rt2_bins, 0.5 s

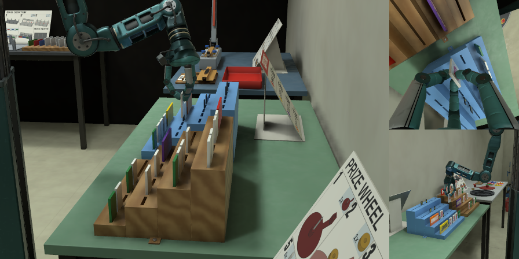R 417 -86 192, 2 3 -100, -19 98 3, 10, tips 0 -14 152, 10 6 151, -12 7 152. Base. Camera 143 -1437 519, 21 93 -30, 97 -22 -1

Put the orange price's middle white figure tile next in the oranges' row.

0 143 208 103 129 127 127 255 128 128 128 128 128 128 128 128 128 128 128 128
